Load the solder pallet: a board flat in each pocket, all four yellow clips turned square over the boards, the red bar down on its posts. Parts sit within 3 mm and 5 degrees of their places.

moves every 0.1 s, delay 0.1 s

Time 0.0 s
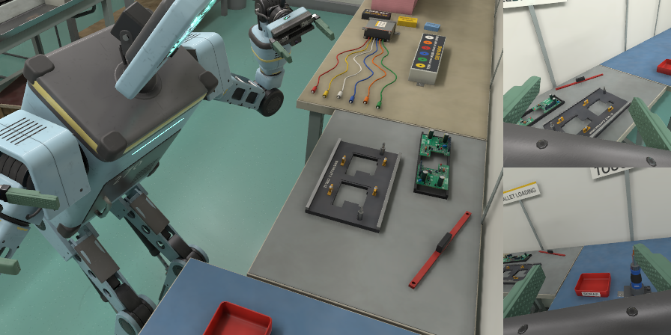C538 R425620368599508489488501401110e355691374 L533624530543513411413534464110e507694591

hold
R500497500 L500497500
R499490501e500491500 L499490501e496490506
R499481501e500483500 L499481501e493481508
R499476501e499477500 L499476501500500499500e494475508
R500475500500500500500e498475498 L500475500e496474508
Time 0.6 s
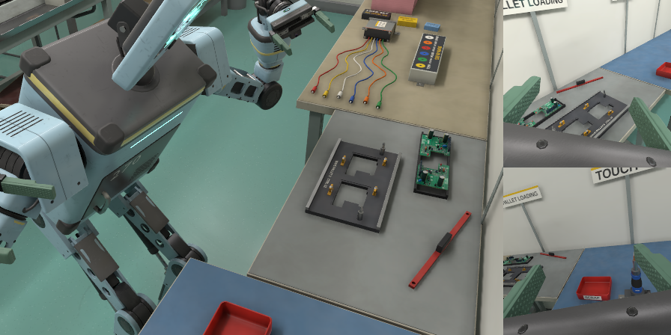C538 R425614368599507489489501401110e355686373 L533618531543513411413534464110e506689593

R500476499e498476498 L501476500e497475507
R501480499e499480500 L501480499e496479505
R501487499e501487504 L501487499e493486501
R501495499 L501495499500500501500e494494500
hold
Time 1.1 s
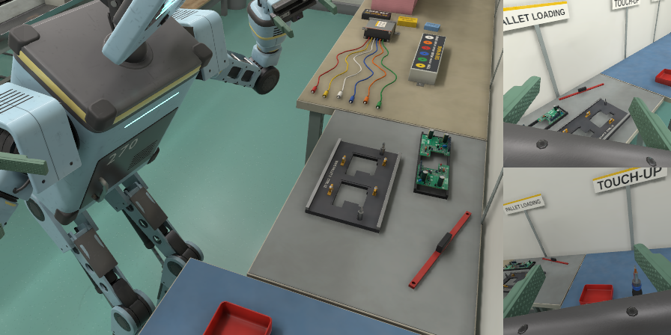C538 R425603368599507489489501401110e354674373 L533608530543513411413535464110e504676596

hold
hold
hold
L510492493498508505460
R500500500 L520485486496516510460
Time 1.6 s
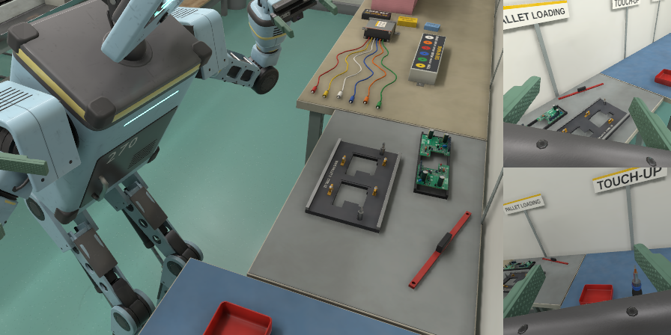C538 R425604368599507489489501401110e355674374 L533608530541513410412533465110e503676596

L528481481494520514460
L531480478493521516460e516462510
L531481480493518516460e514460510
L527486484495512513463
L522490487496509511500
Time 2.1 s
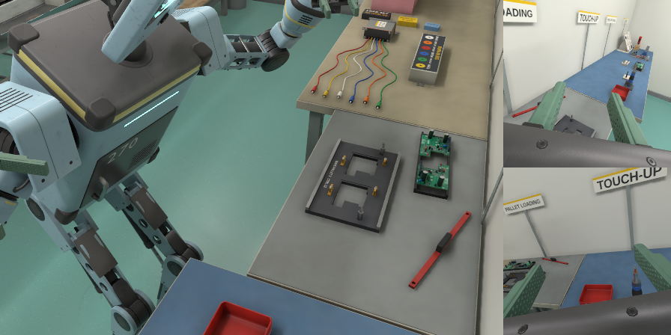C538 R425604368599507489489501401110e355674374 L549598520504509401400505497045e511659600

L521491487496508510500
L522491487497507510500
L524493487498505512500
L527496486498504514500e523497474
L529498484499503514500e529507461
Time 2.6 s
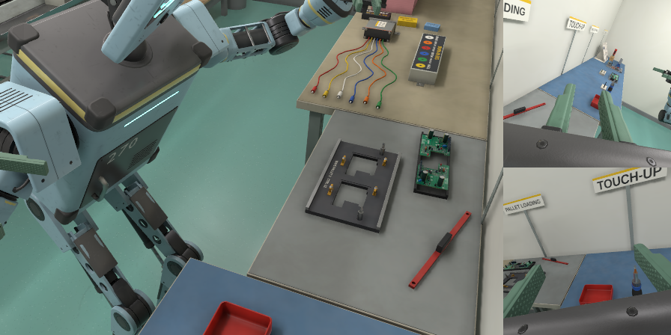C538 R425604368599507489489501401110e355674374 L561593513489503401402484510030e518645599

L531500482500503515500e526506460
L540506479503499520500
L551515476507494526500
L555527479511488529500
L553538483515484529500
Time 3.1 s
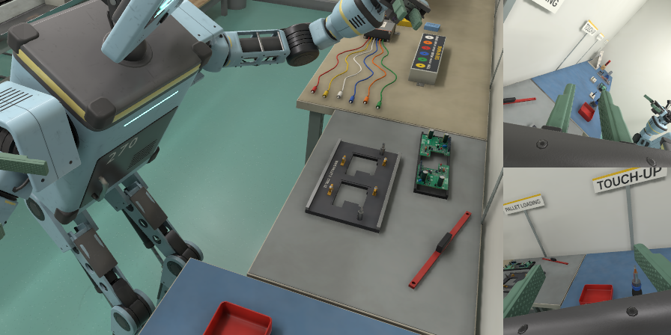C538 R425604368599507489489501401110e355674374 L584597503491504401415447506030e531644579

L546548491518481528500
L540555498519478526500
L535561506521477522500
L530565512522477517500
L525566518523478511500
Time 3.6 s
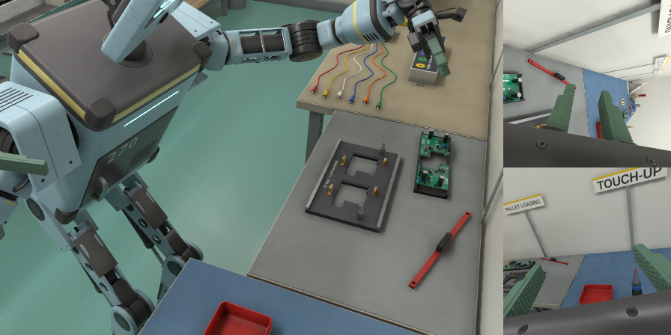C538 R425604368599507489489501401110e355674374 L606625501517540410456421457030e534640575

L520566524525480505500
L516563530527484497500
L513560534530488490500
L510554536532493485500
L507546535532499482500
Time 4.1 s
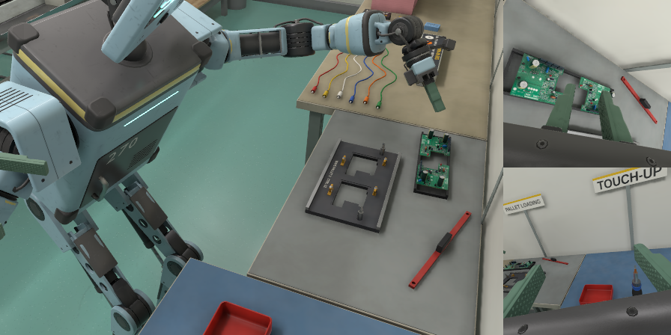C538 R425604368599507489489501401110e355674374 L616660516544574449475455414030e530641582

L505535531529503483500
L504526525524504486500
L502514514514503492500
hold
hold
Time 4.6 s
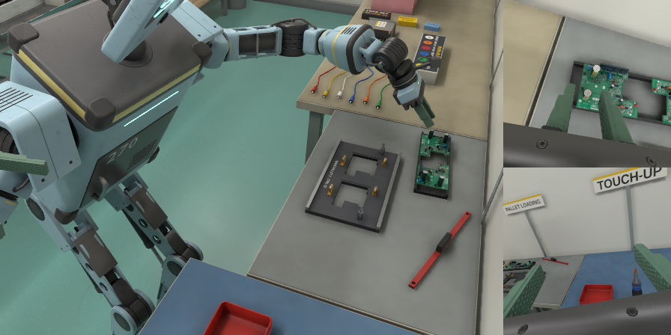C538 R425604368599507489489501401110e355674374 L618674528560577478466500406030e526643588

L500499500500500500500
L501500500
L502506498
L504513496500499500500
L505515496
L504514497
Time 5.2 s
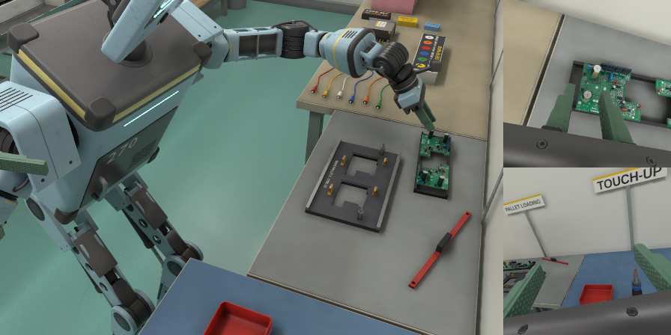C538 R425604368599507489489501401110e355674374 L619678527561577479467500406030e526644587

L503511498
L503507499
L502504500
hold
hold
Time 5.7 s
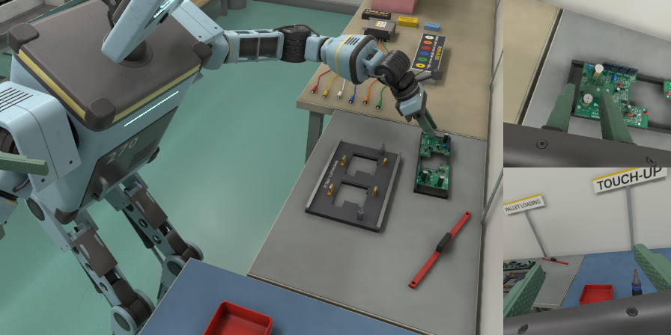C538 R425604368599507489489501401110e355674374 L621682526561577479467500406030e527646585

hold
L500500499500500500479
hold
L500500500
hold
L500497500
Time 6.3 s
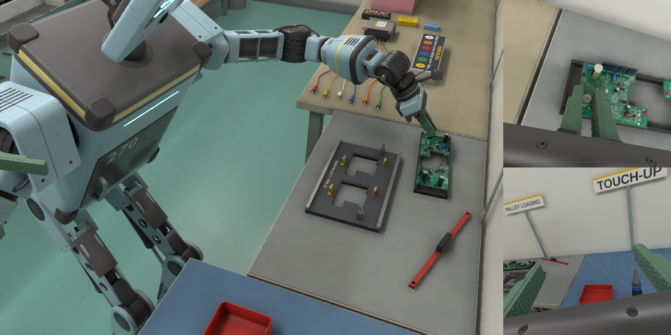C538 R425604368599507489489501401110e355674374 L621682526561577479467500406011e527646585

L499492500
L496485498
L491477496
L480472492
L465473487500501500500
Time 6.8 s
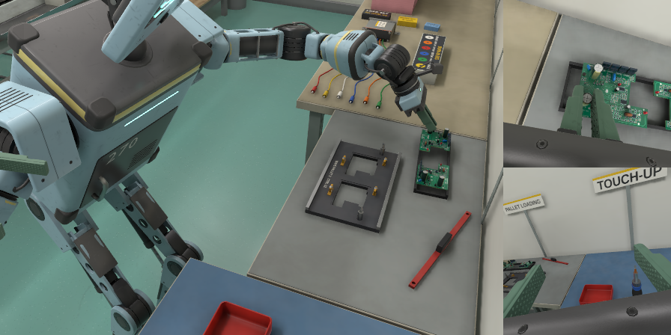C538 R425604368599507489489501401110e355674374 L619676525561577479467500406011e527644586

L453479483500502500500
L448486481500502500500
L447493480499502500500
L446499480499502500500
L447507480500502501500e495497507
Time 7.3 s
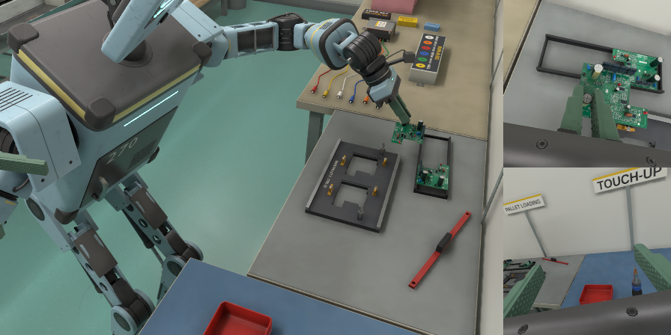C538 R425604368599507489489501401110e355674374 L595666516561576477464500407011e523640594

L448515481500502501500e497499504
L457521484500502500500e498503502
L472525490
L486521494
L495512497
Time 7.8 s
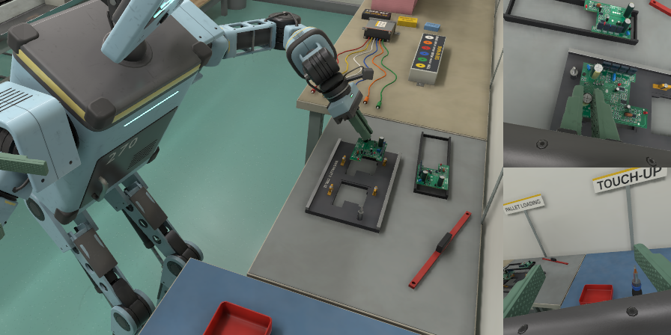C538 R425604368599507489489501401110e355674374 L571674508560576475462500408011e521641596

hold
hold
L499507499498500500500
L499513498496500499500
L499513498
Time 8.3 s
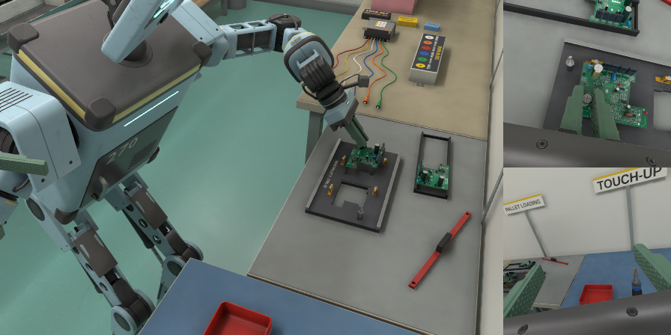C538 R425604368599507489489501401110e355674374 L569679507560576474462499408011e520642596

L500509500498501499500
R500500500 L500506501
L500503501
L500502501
L499502501
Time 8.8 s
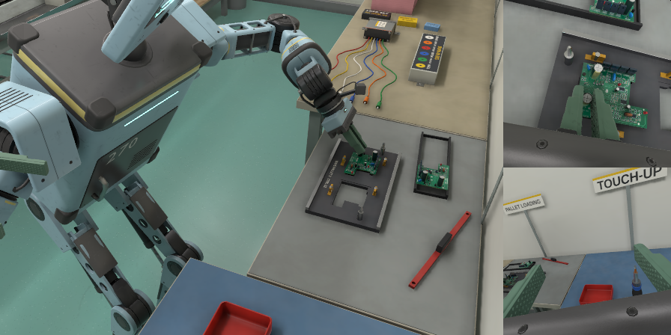C538 R425604368599507489489501401110e355674374 L569683506561574471461496408011e519643597

L499501502
L499500502
L499501501501500501500
L499501501503500502500
L500501500504500502500
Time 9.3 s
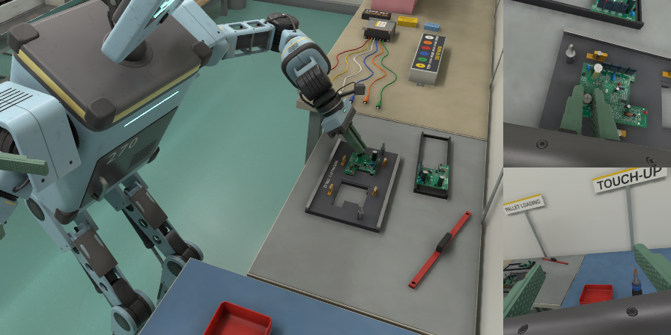C538 R425604368599507489489501401110e355674374 L569684507561574472461497408011e519643598

L500501500503499502500
hold
hold
L500501501501500500519
hold
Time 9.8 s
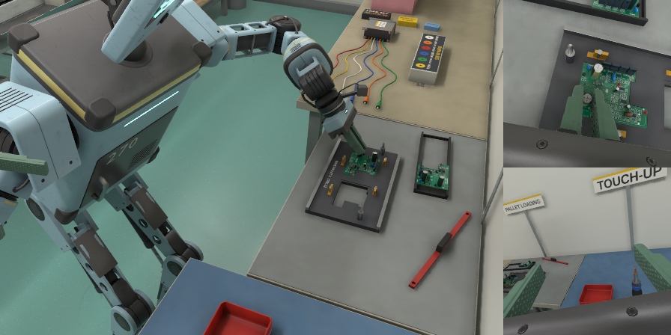C538 R425604368599507489489501401110e355674374 L569684507559577475462499408011e520644596

L500501500500500500500
hold
L500498500
L500491500
L502484499500499500500
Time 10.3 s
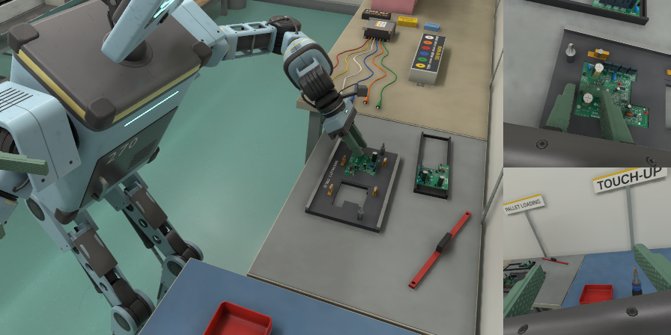C538 R425604368599507489489501401110e355674374 L569684507559577475462500408030e520644596

L511481491500493500500
L523481482500486500500
L535484473500478500500e532512443
L542488467500473500500
L543491465501472500500
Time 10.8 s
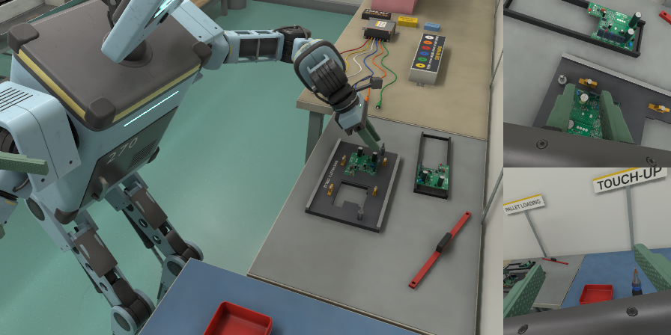C538 R425604368599507489489501401110e355674374 L579675500562577487481499402030e529647582

L542494467501472500500
L537497470500475499500e513490433
L533499472500479499500e508478443
L532499475500482499500e504478444
L527502478500485499500e499485449
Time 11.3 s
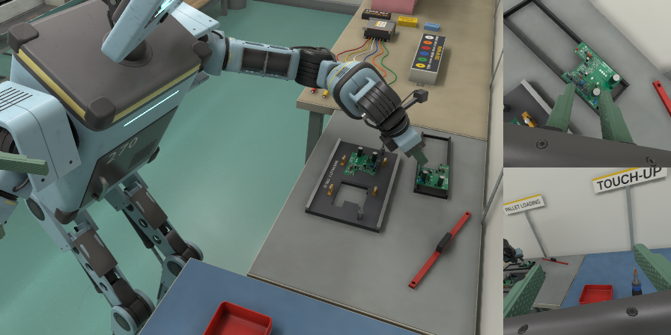C538 R425604368599507489488501401110e355674374 L600672483561577517528500404030e539644544

L521505483500490499500e497486460
L513503491500495499500
hold
L501501500500500499500
hold
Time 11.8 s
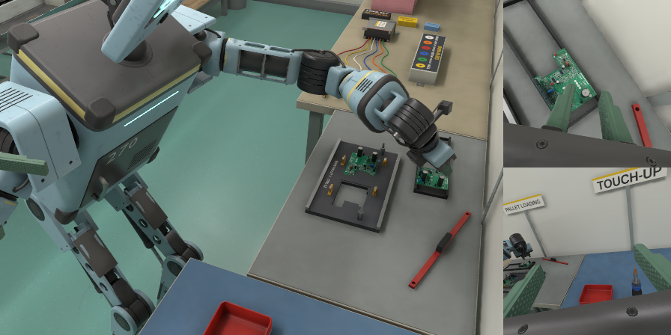C538 R425604368599507489489501401110e355674374 L609673476557577527543500410030e539638527

L501502500
L503509501
L505517502500500499500
L506519502
L506517503500500499500
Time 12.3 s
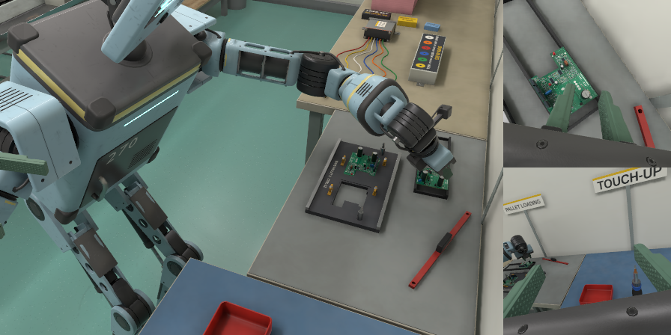C538 R425604368599507489489501401110e355674374 L610677476558576527543499410030e539640527

L505513502
L503509501
L501504500
hold
hold
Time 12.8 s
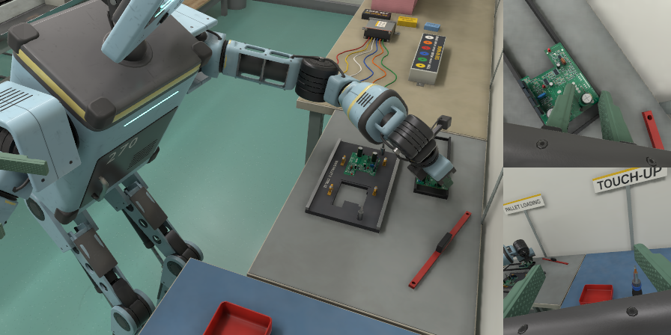C538 R425604368599507489489501401110e355674374 L613683477559576527543499410030e538643526

L500500501499499500479
hold
L500500500500500500500
hold
hold
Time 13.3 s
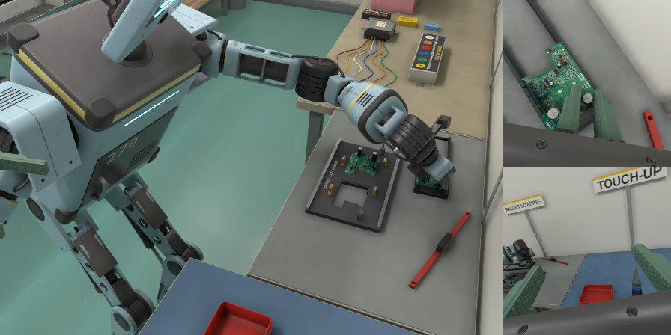C538 R425604368599507489489501401110e355674374 L613683477559576527544498410015e538643526

L500495500
L499490500500503500500
L495488499500513500500
L490490497500524500500
L486492497500532500500
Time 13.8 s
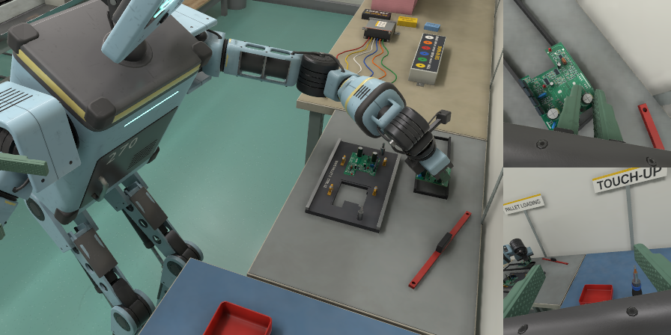C538 R425604368599507489489501401110e355674374 L611679476562576519531499405015e539642531

L484494496500536501500
L482495496500538501500
L481495496500538500500
L480496496500538500500
L479496496501538501500
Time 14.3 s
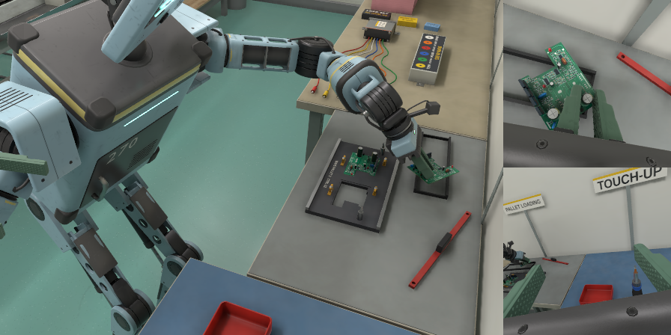C538 R425604368599507489489501401110e355674374 L601676474561576477465500407015e539642556

L478496497501538501500e493494530
L478496498500538500500
L477497498500538500500
L477498499500538500500
L477497500500538500500
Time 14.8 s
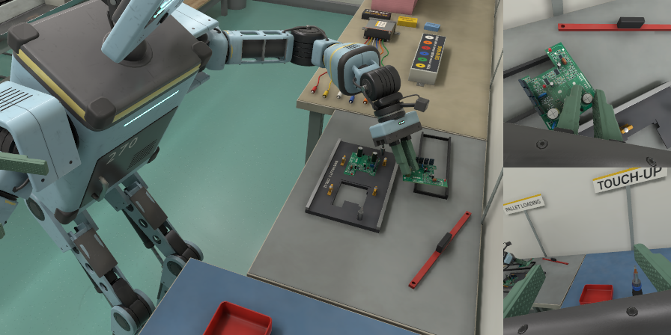C538 R425604368599507489489501401110e355674374 L589674473531577444412501453015e535641570

L476498501500538500500
L474499501500538500500
L474499502500538500500
L474499503500538500500
L474499503500538499500
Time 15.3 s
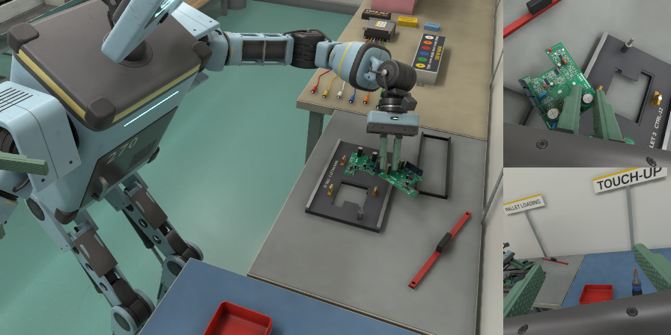C538 R425604368599507489489501401110e355674374 L576673474487576437402501521015e535643569

L474500504500538499500
L474501506500538499500
L474503507500538500500
L475505507500536500500
L478510506500529500500e502500483
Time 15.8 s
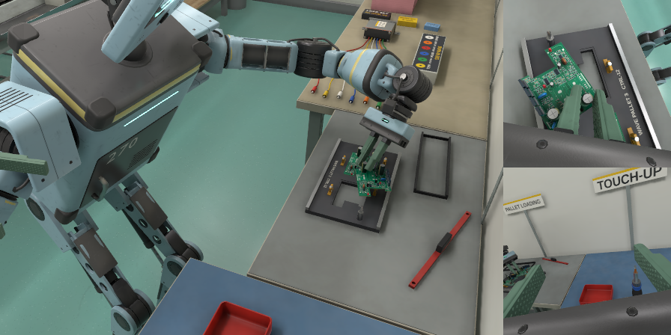C538 R425604368599507489489501401110e355674374 L561674477449577460440502580015e538644557

L482514505500520499500
L490510503500510499500
L497504501500503500500
hold
hold
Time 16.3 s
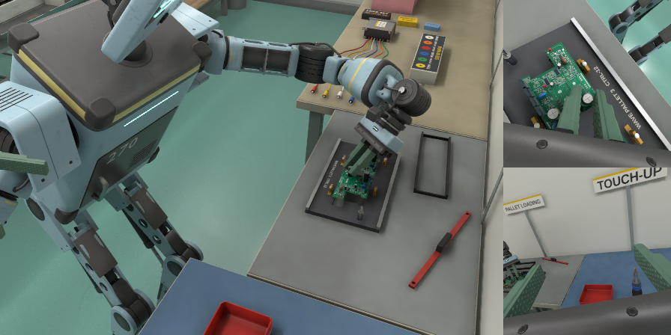C538 R425604368599507489489501401110e355674374 L555678479442577474462502593015e539645552

L500503498501500501500
L499507496
L499508497500499500500
L500507499498499499500
L500507501497500499500
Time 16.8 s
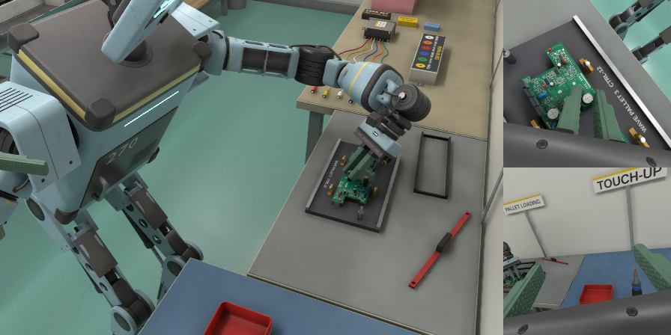C538 R425604368599507489489501401110e355674374 L555681477441577474461502592015e539646551

L500508501498500499500
L500506500
L500503500
L500502501
L499502502
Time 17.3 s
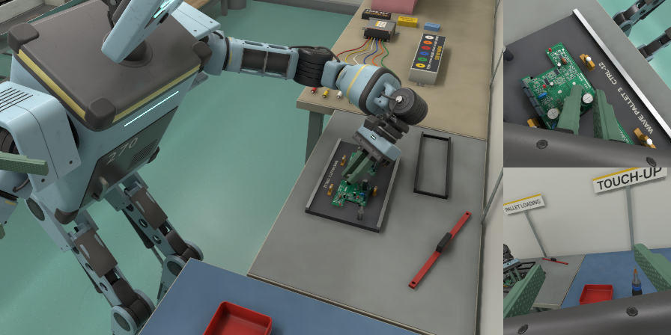C538 R425604368599507489489501401110e355674374 L555684478442577472461504592015e538648553

L499501502
L499500502
L499501501501500501500
L500501500503500502500
L500501500504500502500
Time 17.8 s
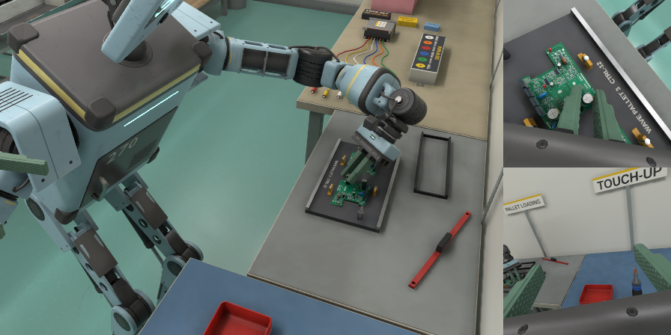C538 R425604368599507489489501401110e355674374 L555684478442577472461504592015e538648553

L500501500503500501500
L500501500
hold
hold
L500501500501500500510
L500501500501500500509
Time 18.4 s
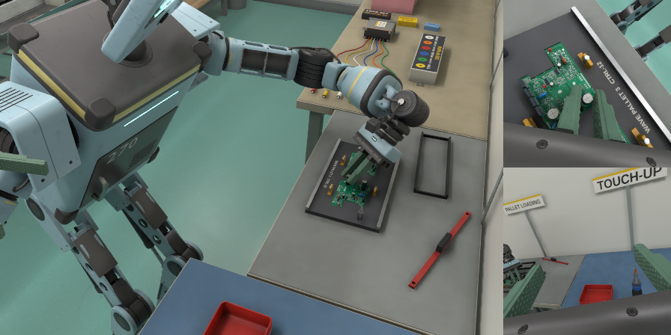C538 R425604368599507489489501401110e355674374 L555684478440576475461500592015e539648551

L500501500500500500500
hold
L500495500
L500487500
L498484498502495496500
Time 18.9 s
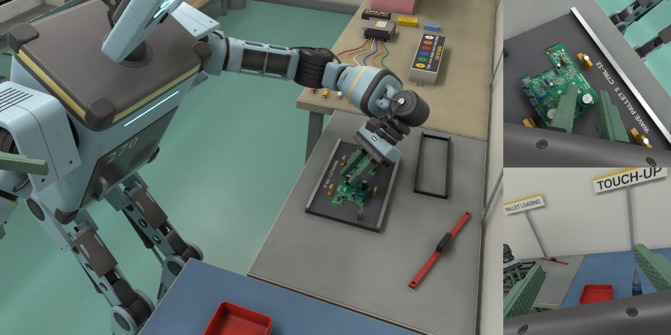C538 R425604368599507489489501401110e355674374 L555683478440576476461499592024e539647551

L495488494506485488500
L492494492511477481500
L490497491515472478500
L488500491519469479500
L487502493521468481500
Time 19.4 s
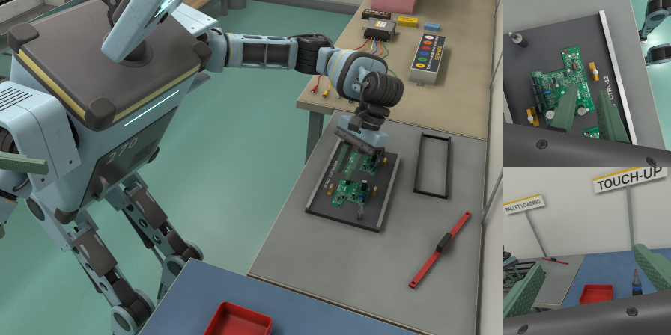C538 R425604368599507489489501401110e355674374 L551679475474594476430499572024e538642559

L487504494520472485500
L488507495516478489500
L491507497511486494500e502494481
L496504499505494498500
hold
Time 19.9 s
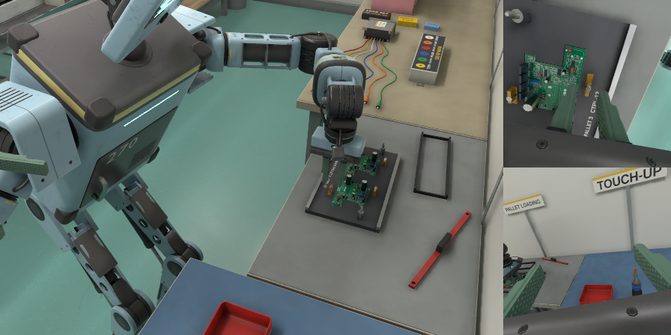C538 R425604368599507489489501401110e355674374 L545682472500600500408500539024e540636549

hold
L500500500500500500500
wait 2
L499507500500500500491
L498513500499500500500
L499513500
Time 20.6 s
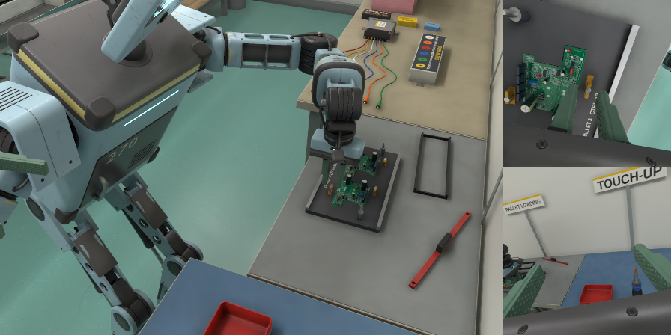C538 R425604368599507489489501401110e355674374 L545684472500600500408500538016e540636548

L500508500
hold
L500501500
hold
hold
L500500500500492500485
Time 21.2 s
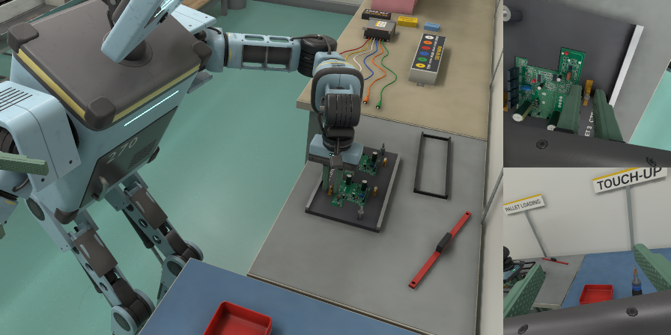C538 R425604368599507489489501401110e355674374 L545687472500600500408501538015e540638549

L500500500500482500500
L500500500500468500500
L500500500500456500500
L500500500500448500500e500500501
L500500499499445500500
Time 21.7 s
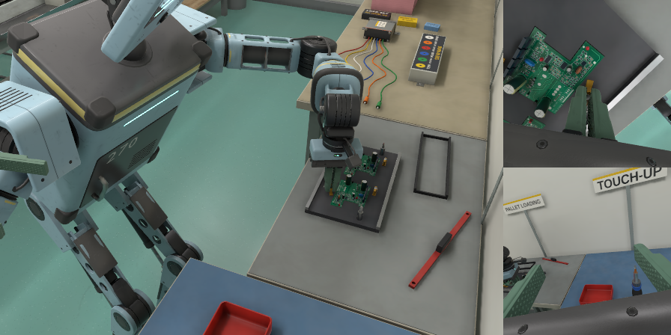C538 R425604368599507489489501401110e355674374 L544687472500600500401500485004e540639549

L501500499499446500500
L501500499499448500500
L501500499499455500500
L501500499499465500500e500499500
L501500500500479500500
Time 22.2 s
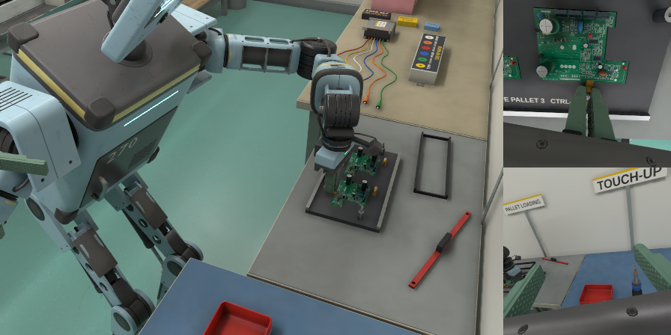C538 R425604368599507489489501401110e355674374 L544687472500600499446500416004e540640549

hold
L501500500
hold
L501500500500500500510
hold
hold
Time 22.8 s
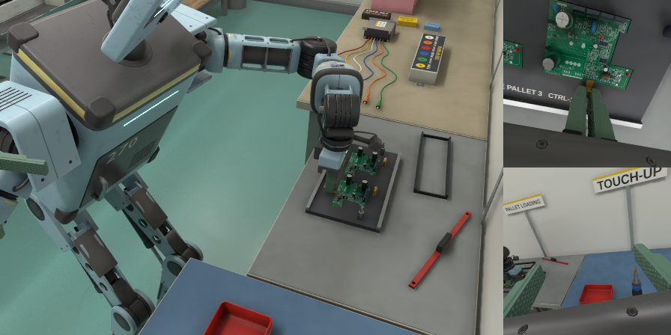C538 R425604368599507489489501401110e355674374 L544687472501600499462499407010e540639549

hold
L500499500
L500493500
L500486501500502500500
L503486508500514500500
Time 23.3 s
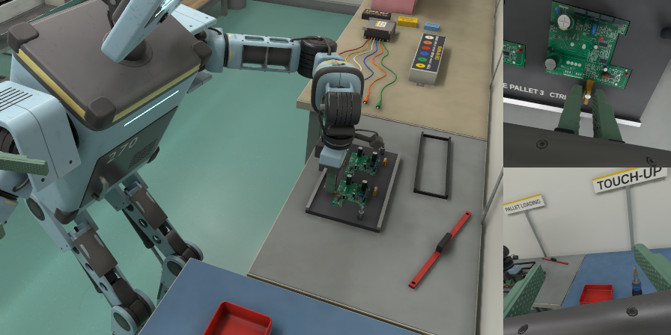C538 R425604368599507489489501401110e355674374 L545685472500600499462499407014e540639549

L507490517500528500500
L511493525500540500500
L512495529500547500500
L513497530500550500500
L513499530501550499500
